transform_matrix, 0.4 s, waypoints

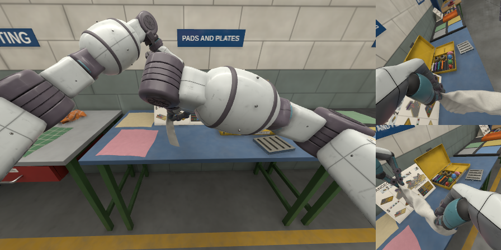R 717 62 1096, 56 47 -69, 50 -85 -18, 0, tips 18 53 153, 30 63 155, 6 62 153. L 915 71 1174, -3 4 -100, -44 90 5, 0, tips 19 -53 153, 34 -59 154, 7 -63 155. Base. Camera 258 0 1301, 88 0 -48, 0 -100 0
right matrix: 0.664 0.500 0.556 0.717 0.245 -0.848 0.470 0.062 0.706 -0.175 -0.686 1.096; gripper: 0.000; thumb: 0.018 0.053 0.153; index: 0.030 0.063 0.155; middle: 0.006 0.062 0.153
left matrix: -0.897 -0.441 -0.034 0.915 -0.442 0.896 0.035 0.071 0.015 0.047 -0.999 1.174; gripper: 0.000; thumb: 0.019 -0.053 0.153; index: 0.034 -0.059 0.154; middle: 0.007 -0.063 0.155
base: 0.000 0.000 0.000

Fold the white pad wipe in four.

right matrix: 0.763 0.496 0.413 0.701 0.297 -0.838 0.458 0.062 0.574 -0.227 -0.787 1.100; thumb: 0.024 0.080 0.141; index: 0.029 0.042 0.146; middle: 0.007 0.055 0.150
left matrix: -0.975 -0.222 -0.024 0.914 -0.224 0.968 0.112 0.073 -0.001 0.114 -0.993 1.142; thumb: 0.025 -0.079 0.142; index: 0.028 -0.043 0.147; middle: 0.007 -0.052 0.150
